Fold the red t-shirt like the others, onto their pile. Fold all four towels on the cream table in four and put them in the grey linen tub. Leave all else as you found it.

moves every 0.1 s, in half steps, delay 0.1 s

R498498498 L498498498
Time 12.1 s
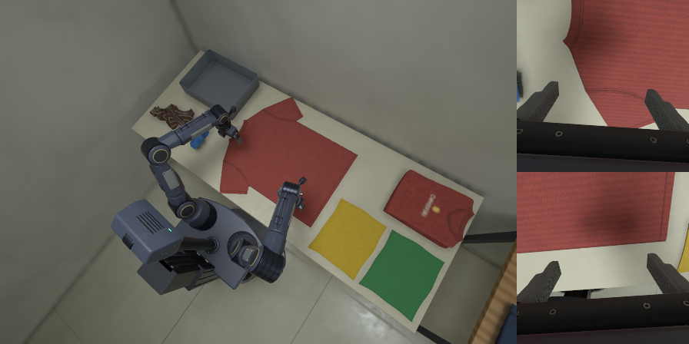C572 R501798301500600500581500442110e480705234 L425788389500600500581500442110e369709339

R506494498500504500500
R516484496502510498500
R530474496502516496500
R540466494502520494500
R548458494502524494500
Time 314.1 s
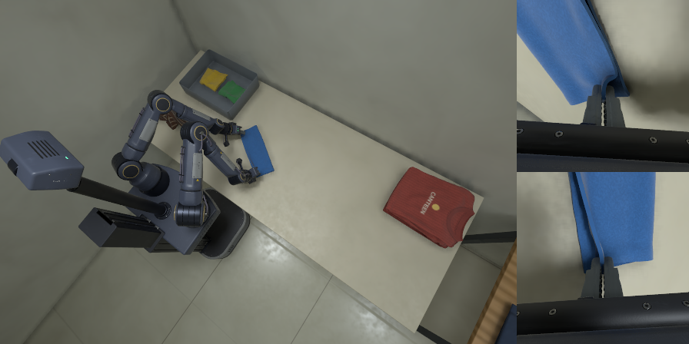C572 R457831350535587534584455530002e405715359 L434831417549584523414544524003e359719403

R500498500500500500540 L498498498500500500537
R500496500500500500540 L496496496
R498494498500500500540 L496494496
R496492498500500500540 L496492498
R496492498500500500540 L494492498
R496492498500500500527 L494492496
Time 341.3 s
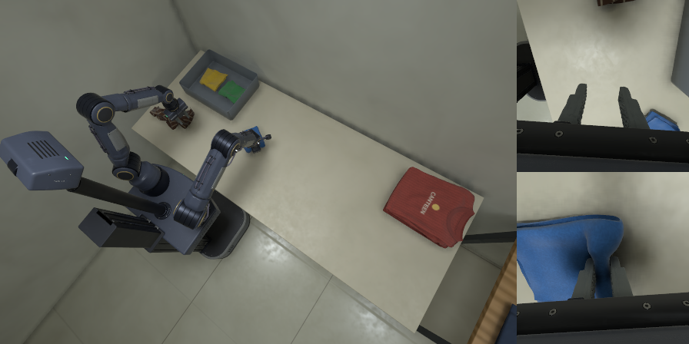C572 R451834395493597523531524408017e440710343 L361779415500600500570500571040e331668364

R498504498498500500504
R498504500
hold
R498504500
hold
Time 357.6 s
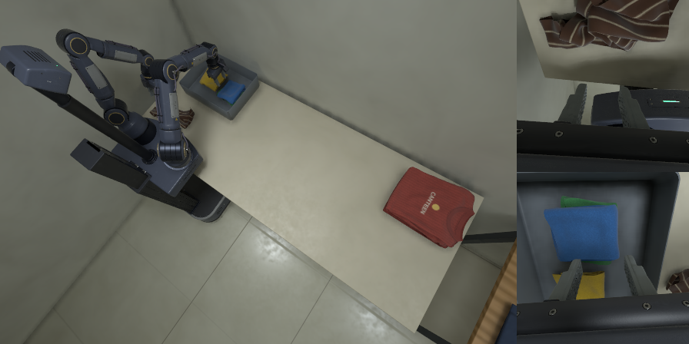C572 R406789481500600500449500414059e376692420 L309782458477591466583500444040e288668444

R484496478502478498500
R482496476500474498500
R480494474500470498500
R478494472502468498500
R476496470502466498500
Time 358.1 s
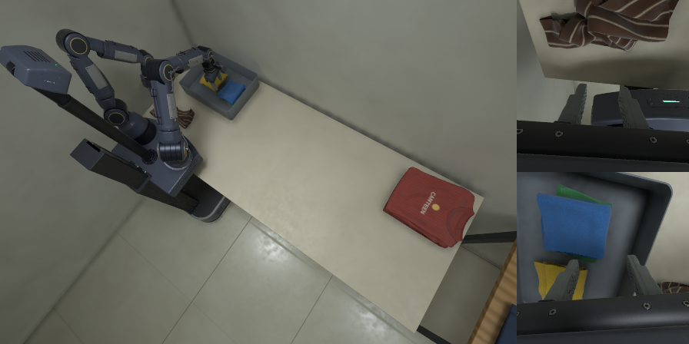C572 R402788476502600501470502405060e375686415 L309782458477591466583500444040e288668444

R476498470500464498500
R474496470500462498500
R474496470502462500500
R476498474502462500500
R478500474502460498500
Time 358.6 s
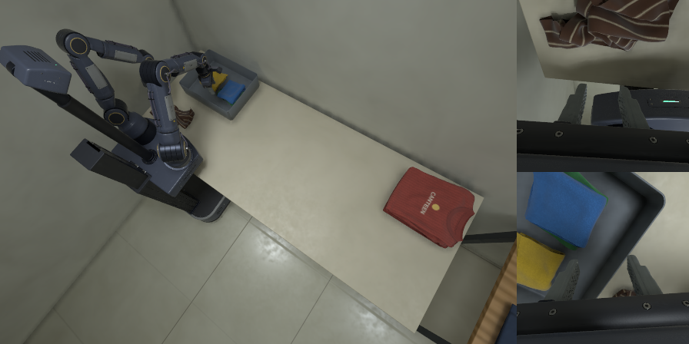C572 R395787469502600503503503400060e374680408 L309782458477591466583500444040e288668444

R476500476500462498500
R476498476500462500500
R476500478500462500500
R476504478500462500500
R474506480500462500500
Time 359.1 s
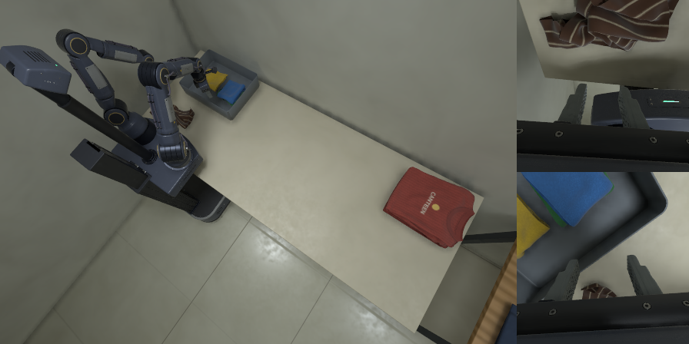C572 R389788463502600505539504408060e376676403 L309782458477591466583500444040e288668444

R474504480500462500500
R476506480500462500500
R476508482500462500500
R476508484500460500500
R474508484500462500500
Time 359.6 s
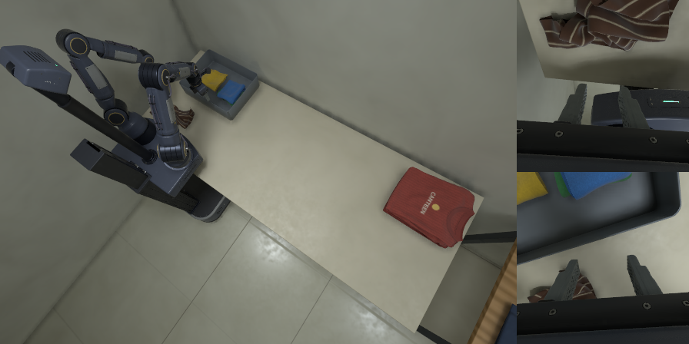C572 R382790458500600505568504427060e378675400 L309782458477591466583500444040e288668444

R474508484500462500500
R474510484500462500500
R474510486500462500500
R476510488500462500500
R476510488500462500500
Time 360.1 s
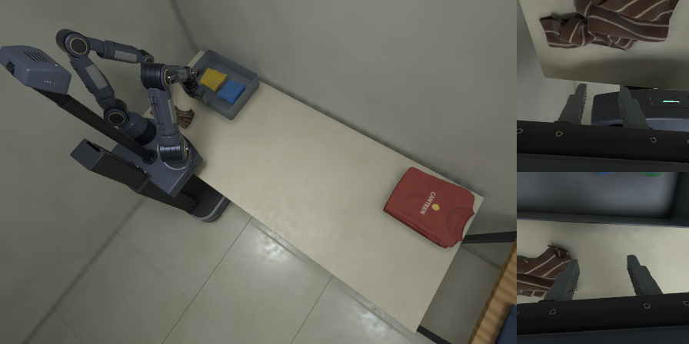C572 R375792455499600505590503456060e379675400 L309782458477591466583500444040e288668444

R476510490502462500500
R474510490502462500500
R474510490502462500500
R474512492504462500500
R474514492504462500500
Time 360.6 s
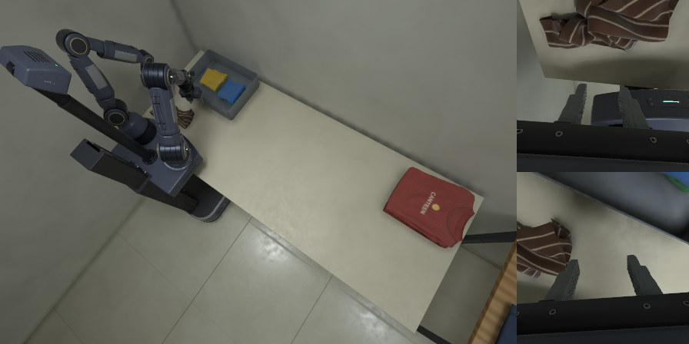C572 R369795453497600505599503490060e381676401 L309782458477591466583500444040e288668444

R472514494504462500500
R472516496504462500500
R472516496504462500500
R470518496504462502500
R470518498504462502500
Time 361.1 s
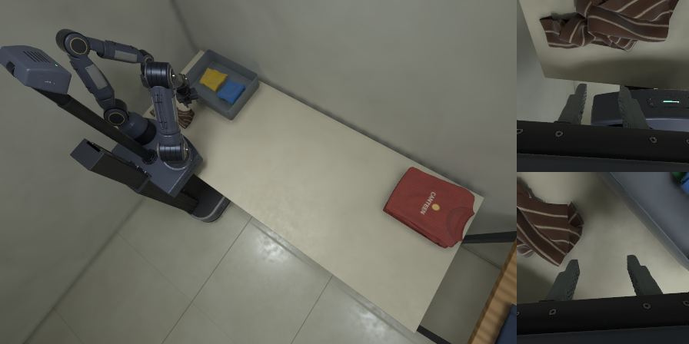C572 R361800452495600507596503526060e381678404 L309782458477591466583500444040e288668444

R472518498504464500500
R472518500504466500500
R474518500504468500500
R476516500504470500500
R478514500504472500500
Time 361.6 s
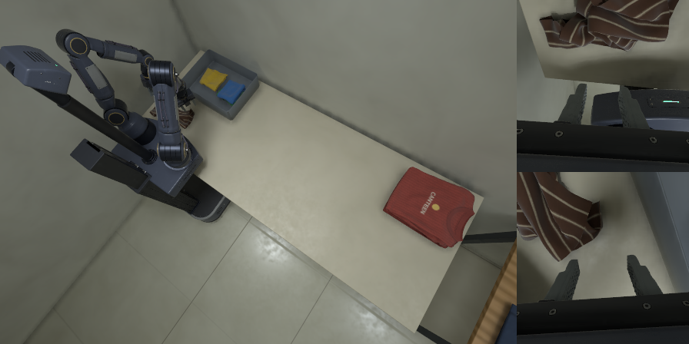C572 R354805452492599508583502556060e381682409 L309782458477591466583500444040e288668444

R480512500502476500500
R482512500502478502500
R486510502502482502500
R488508500502484500500
R490506500502488500500
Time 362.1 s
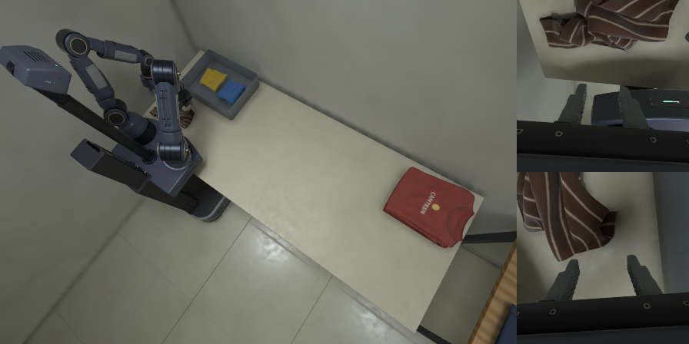C572 R349809453489599508568501573060e381685413 L309782458477591466583500444040e288668444

R494504500502492500500
hold
hold
hold
R496504504500504498478 L496496498502502500500
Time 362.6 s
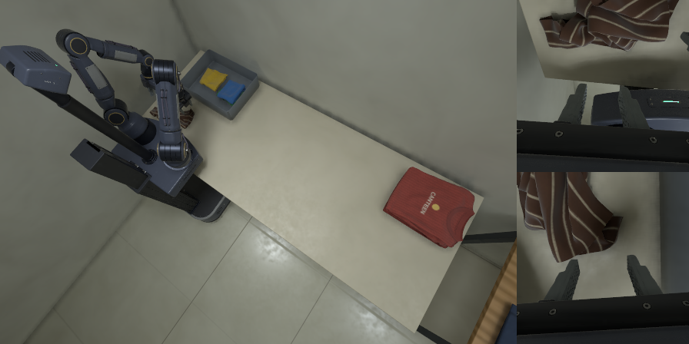C572 R347810453489599509563500577060e381686414 L309782458477591466583500444040e288668444

R494510514498508498500 L490494496502504498500
R490520522496512496500 L484492496504506496500
R488528528496516496500 L480492496506506496500
R486532526496518496500 L478490496506508496500
R488532524496516496500 L478488494504508496500
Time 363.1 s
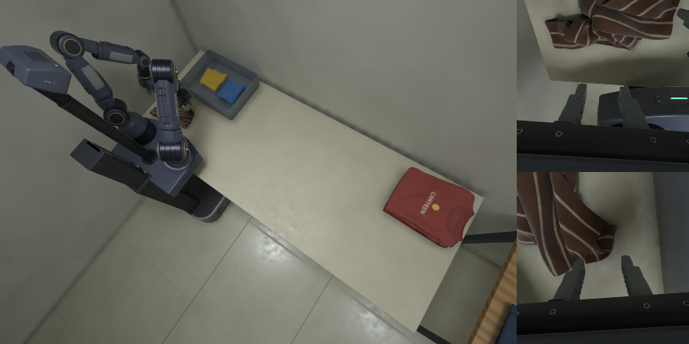C572 R345815459492599507571501571039e376690419 L306781458478593471580500440040e283667441

R490534520496516494500 L480488494506508496500
R492538518496516494500 L478490494506508496500
R492540514494514494500 L478488494506508496500
R494540510492512494500 L478488494506508496500
R496542504496508496500 L480488496506508496500
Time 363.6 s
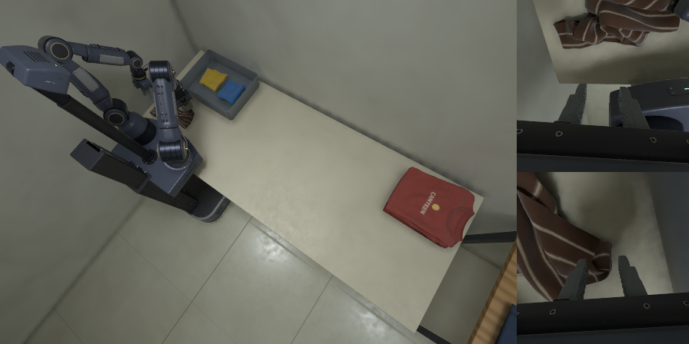C572 R343825464498600502580500560038e367700426 L300778458480595477575499434040e272666436

R500542500498504498500 L480490494504508496500
R502534498 L484492494504506498500
R500526498 L488494496504504500500
R500514498 L494494496502502500500
hold
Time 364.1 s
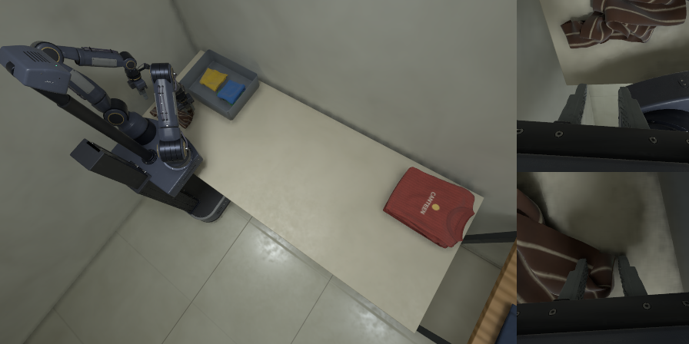C572 R342835465500600500582500558038e364708431 L296776457482597481572500430040e263666431

hold
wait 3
L502498498
hold
hold
hold
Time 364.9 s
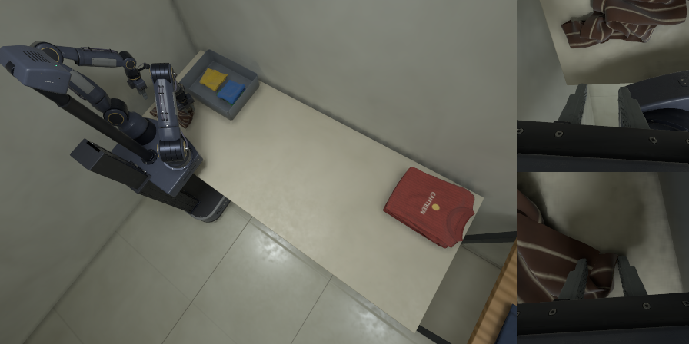C572 R342835465500600500582500558038e364708431 L296776457482597481572500430040e263666431

R500500498
R500502498
R500504498
R500506498
R500506498
R502506498
hold
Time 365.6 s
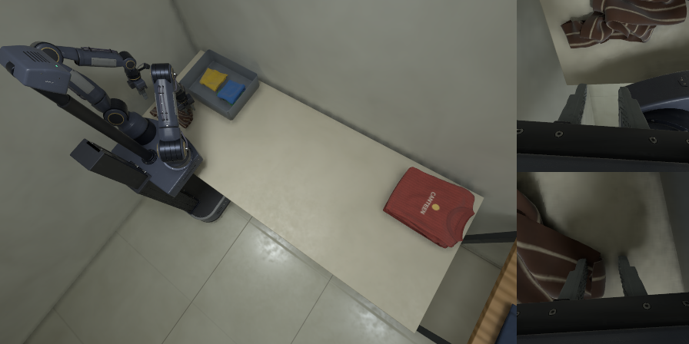C572 R342836465500600500582500558038e364709432 L296776457482597481572500430040e263666431

R500506498
hold
hold
hold
R502506498502500498492
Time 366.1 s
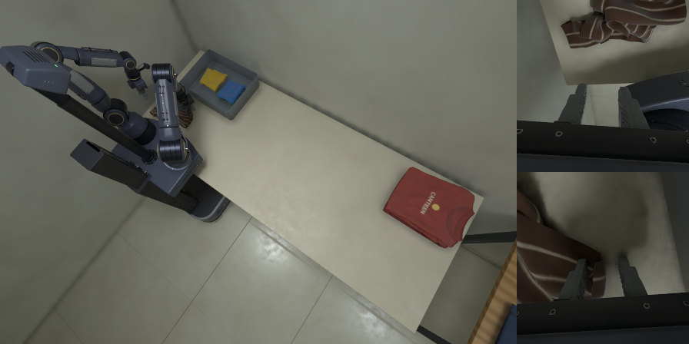C572 R342836465499600499582501558038e364709432 L296776457482597481572500430040e263666431

hold
R500504498
R502504498502500498492
R502504498
R502504498502500500492
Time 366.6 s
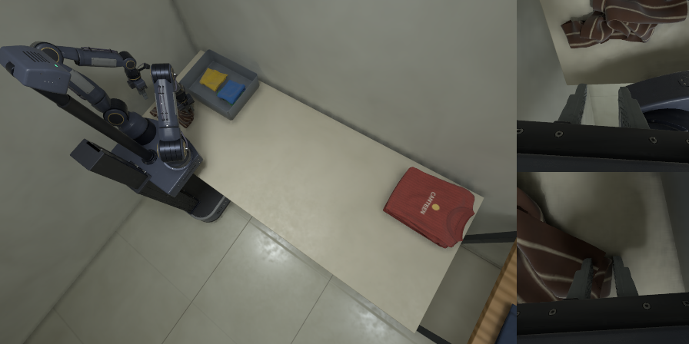C572 R342836465500600500582501558025e364709432 L296776457482597481572500430040e263666431

hold
R502504496500500498493
R502504496
R502504496500500498496
hold
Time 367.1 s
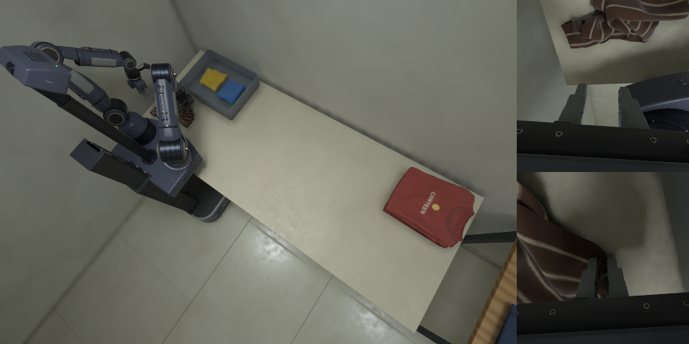C572 R342835465500600500582500558005e364709432 L296776457482597481572500430040e263666431

R500504496502500500497
hold
R500504496500500500500
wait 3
R500506496
hold
hold
R500494496
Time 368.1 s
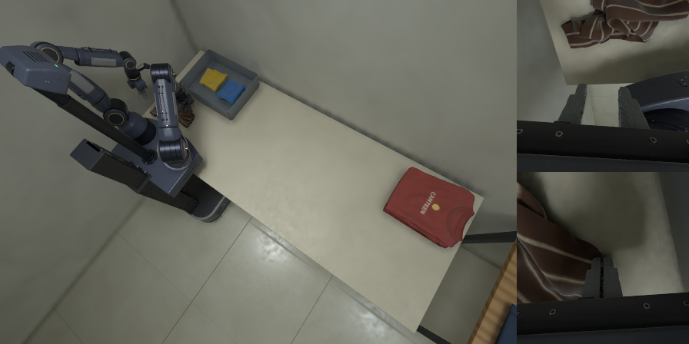C572 R342836465500600500582500558002e363709432 L296776457482597481572500430040e263666431

R502486494500502500500
R502478492500504500500
R502472492500504500500
R504464492500504500500
R504458492500504500500
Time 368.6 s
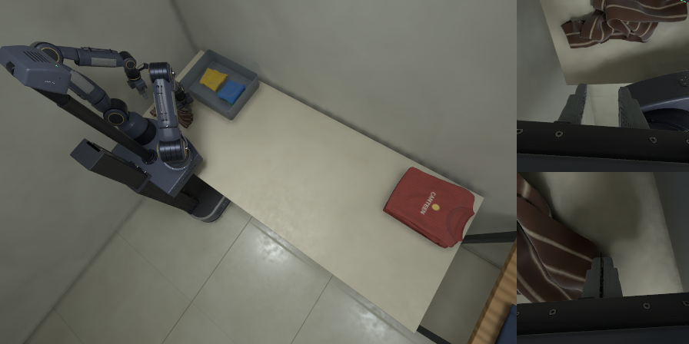C572 R343831464500600500583500556002e364705430 L296776457482597481572500430040e262666431

R504454490500506500500
R506450490500506500500
R506446488500508500500
R506442488500510500500
R508440486502514500500
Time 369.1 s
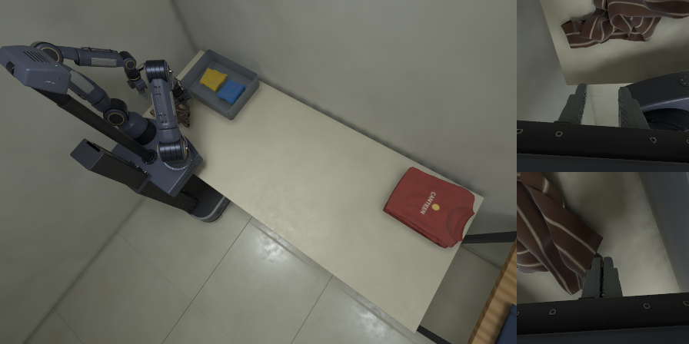C572 R344818462500600500586500550002e366696424 L296776457482597481572500430040e263666431

R510438486504516500500
R510440484504518498500
R510440484504518498500
R510438484504518498500
R512438482504518498500
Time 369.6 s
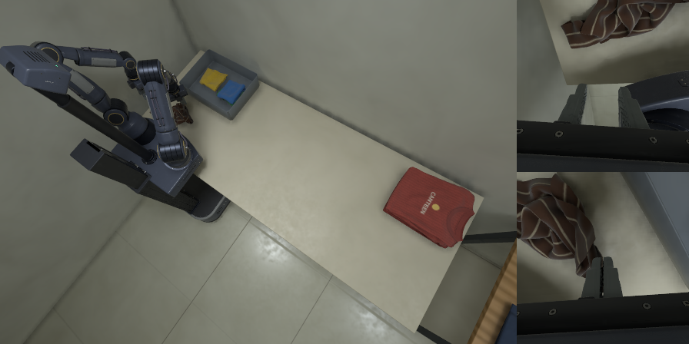C572 R346802458501600504593498537002e368683413 L296776457482597481572500430040e263666431

R512438482504518498500
R514440484502518498500
R514442484502518498500
R514440482504518498500
R516440482504518498500
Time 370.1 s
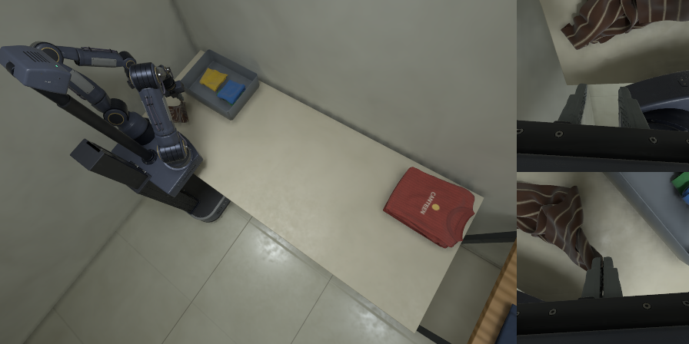C572 R350785454503600506598495521002e370674399 L296776457482597481572500430040e263666431

R516442482504518498500
R516442484504518498500
R516442484506518498500
R518442484506518500500
R518442482508518500500
